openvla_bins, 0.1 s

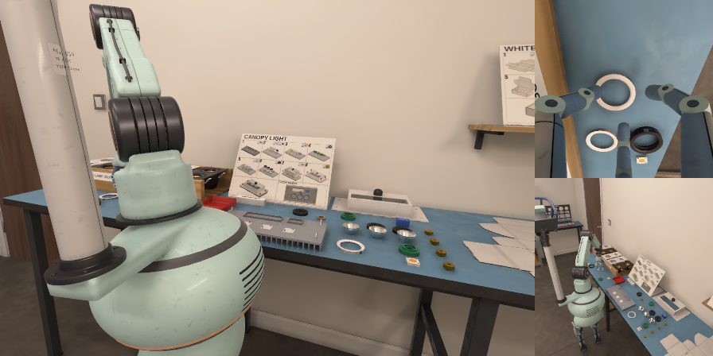R -520 43 1045, -3 97 22, -69 14 -71, 63, tips 0 -40 147, 34 20 147, -34 20 147. Base. Camera 1150, 3 -97 -22

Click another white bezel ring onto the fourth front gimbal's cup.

128 129 129 127 134 129 113 128 128 128 128 128 128 128 128 128 128 128 128
